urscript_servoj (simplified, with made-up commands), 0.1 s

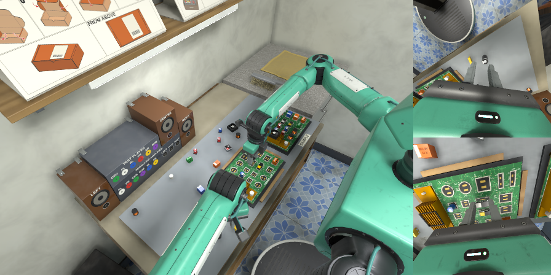R joints 88 38 -99 121 -97 82 84, 462 -119 67, 0 1 -100, -1 -100 -1, 31. L joints 96 59 -90 142 -84 91 -138, 362 218 167, 0 0 -100, 66 75 0, 29. Torso joints 645. Base. Camera 199 467 867, 45 -52 -73, -78 -62 -4
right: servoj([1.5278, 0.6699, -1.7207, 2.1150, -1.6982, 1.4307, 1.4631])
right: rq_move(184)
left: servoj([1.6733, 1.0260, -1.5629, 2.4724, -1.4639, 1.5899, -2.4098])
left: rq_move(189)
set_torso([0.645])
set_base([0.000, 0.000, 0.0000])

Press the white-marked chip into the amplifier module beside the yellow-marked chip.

right: servoj([1.5283, 0.6722, -1.7204, 2.1143, -1.6975, 1.4309, 1.4599])
right: rq_move(254)
